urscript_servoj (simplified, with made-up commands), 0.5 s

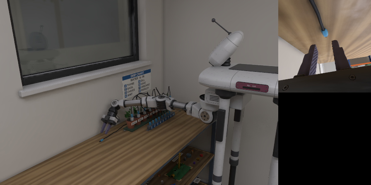R joints 11 90 -104 39 146 -70 98, 917 255 917, -8 70 -71, -99 -12 -1, 29. Torso joints 647. Base. Camera -246 1280 1660, 60 -75 -28, -78 -62 -3
servoj([0.1861, 1.5762, -1.8121, 0.6722, 2.5488, -1.2140, 1.7055])
rq_move(189)
set_torso([0.647])
set_base([0.000, 0.000, 0.0000])

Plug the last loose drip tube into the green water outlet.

servoj([0.1654, 1.5175, -1.7404, 0.6636, 2.4541, -1.1969, 1.7224])
set_base([0.000, 0.000, -0.0003])
